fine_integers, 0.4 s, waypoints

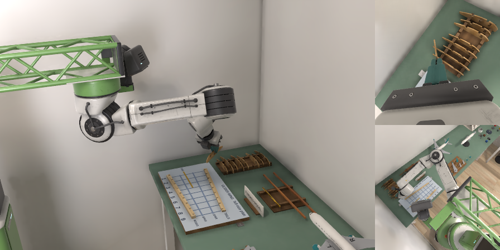R 789 229 92, 42 42 -80, 70 -71 0, 2. Base. Camera 283 -1172 841, 25 89 -39, 96 -29 -5
78869,22895,9249,-25669,-10472,-8485,215,0,0,0

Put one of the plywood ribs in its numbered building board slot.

70055,21374,9249,-28682,-3933,-9665,0,17,0,3
